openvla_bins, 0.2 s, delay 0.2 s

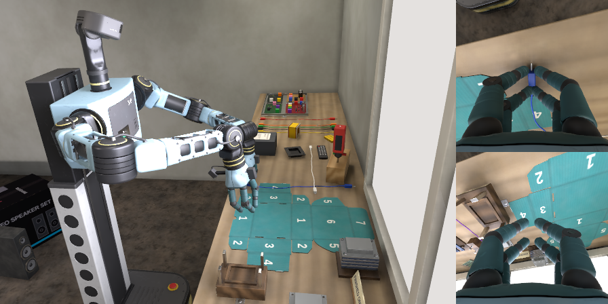R 56 155 1093, 27 89 38, 40 -46 80, 7, tips 19 -12 131, 19 11 131, -19 12 131, -19 -12 131. L 82 121 1530, 6 91 42, 37 -41 83, 7, tips 19 11 131, 19 -12 131, -19 -4 129, -19 5 129. Base. Camera 776, -6 -91 -42

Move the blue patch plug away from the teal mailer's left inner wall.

128 128 128 128 128 128 17 128 128 128 128 128 128 128 128 128 128 128 128 132 117 147 128 128 128 0 128 128 128 128 128 128 128 128 128 128 128 128 128 128 128
